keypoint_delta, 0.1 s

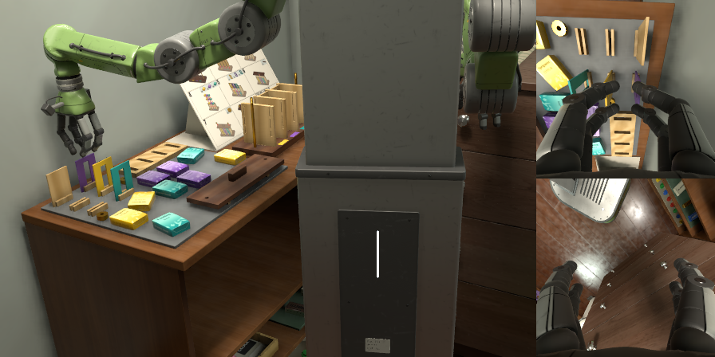R 451 524 1476, 0 100 0, -32 0 95, 126, tips 18 -74 147, 18 74 147, -18 74 147, -18 -74 147. L -484 544 1461, 1 100 0, -85 1 53, 16, tips 18 16 146, 18 -16 147, -18 -16 147, -18 17 146. Base. Camera 672, -3 41 91, 100 7 0

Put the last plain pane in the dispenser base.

R500500500 L461508470494500502502501497t500500499i500500499m500499500r500500500 B500500500
